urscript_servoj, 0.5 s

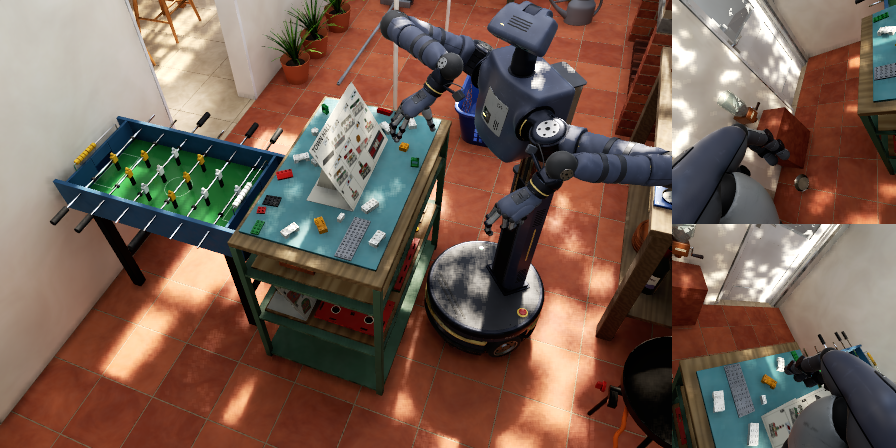R joints 120 12 -81 110 -94 99 -83, 415 46 1336, 0 0 -100, 100 0 0, 96, tips 15 -12 123, 21 106 124, 4 106 125, -13 107 122, -28 104 102. L joints 69 125 -46 132 108 -65 14, 313 427 1285, 0 0 -100, -100 4 0, 75, tips 15 -2 124, 24 -90 126, 6 -93 125, -10 -40 66, -21 -39 59. Torso joints 838. Base. Camera 958 1229 2437, -15 -64 -76, -95 30 -7
servoj([2.0886, 0.2173, -1.4179, 1.9251, -1.6483, 1.7310, -1.4494]) # right
rq_move(0) # right
set_thumb([0.015, -0.012, 0.123]) # right
set_index([0.021, 0.106, 0.124]) # right
set_middle([0.004, 0.106, 0.125]) # right
set_ring([-0.013, 0.107, 0.122]) # right
set_little([-0.028, 0.104, 0.102]) # right
servoj([1.2038, 2.1733, -0.8062, 2.3094, 1.8882, -1.1267, 0.2434]) # left
rq_move(56) # left
set_thumb([0.015, -0.002, 0.124]) # left
set_index([0.024, -0.090, 0.126]) # left
set_middle([0.006, -0.093, 0.125]) # left
set_ring([-0.010, -0.040, 0.066]) # left
set_little([-0.021, -0.039, 0.059]) # left
set_torso([0.838])
set_base([0.000, 0.000, 0.0000])

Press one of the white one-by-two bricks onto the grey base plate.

servoj([2.3315, 0.3771, -1.3758, 2.0788, -1.3596, 1.7245, -1.4134]) # right
servoj([0.9232, 1.7119, -0.4445, 2.3765, 1.6308, -1.3001, 0.6000]) # left
rq_move(132) # left
set_thumb([0.015, -0.017, 0.124]) # left
set_index([0.024, -0.075, 0.125]) # left
set_middle([0.006, -0.077, 0.125]) # left
set_ring([-0.010, -0.040, 0.067]) # left
set_torso([0.837])
set_base([0.000, 0.000, -0.0003])
